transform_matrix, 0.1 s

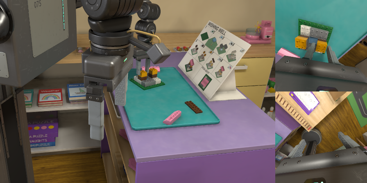R 451 -367 1150, 0 0 -100, 0 -100 0, 110. L 297 534 852, 0 0 -100, -64 -77 0, 40. Base. Camera 610 -820 1437, -21 87 -45, 96 26 5
right matrix: 1.000 0.000 -0.001 0.451 0.000 -1.000 0.000 -0.367 -0.001 0.000 -1.000 1.150; gripper: 0.110
left matrix: 0.765 -0.644 0.002 0.297 -0.644 -0.765 0.001 0.534 0.000 -0.002 -1.000 0.852; gripper: 0.040
base: 0.000 0.000 0.000

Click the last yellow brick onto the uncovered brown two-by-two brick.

right matrix: 1.000 0.000 0.000 0.451 0.000 -1.000 0.000 -0.368 0.000 0.000 -1.000 1.150
left matrix: 0.765 -0.644 0.002 0.298 -0.644 -0.765 0.002 0.534 0.000 -0.003 -1.000 0.859; gripper: 0.046
